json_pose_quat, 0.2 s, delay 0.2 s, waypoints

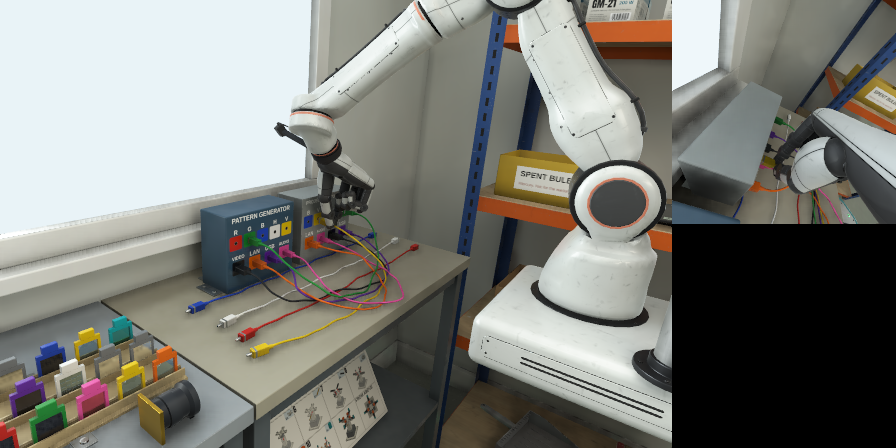R 617 -40 114, 14 -2 -99, -15 -99 0, 0, tips 22 58 175, 30 77 179, 9 61 99, -14 57 89, -30 56 80. Base. Camera 6 783 427, 56 -77 -30, -79 -61 6
{"arm": {"position": [0.617, -0.040, 0.114], "rotation": [0.007, 0.995, -0.072, 0.071], "gripper": 0.000, "thumb": [0.022, 0.058, 0.175], "index": [0.030, 0.077, 0.179], "middle": [0.009, 0.061, 0.099], "ring": [-0.014, 0.057, 0.089], "little": [-0.030, 0.056, 0.080]}, "base": [0.000, 0.000, 0.000]}

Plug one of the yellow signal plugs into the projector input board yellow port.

{"arm": {"position": [0.622, -0.039, 0.116], "rotation": [0.006, 0.995, -0.069, 0.075], "thumb": [0.023, 0.076, 0.169], "index": [0.027, 0.053, 0.169], "middle": [0.009, 0.061, 0.094], "ring": [-0.014, 0.058, 0.084], "little": [-0.030, 0.058, 0.075]}}
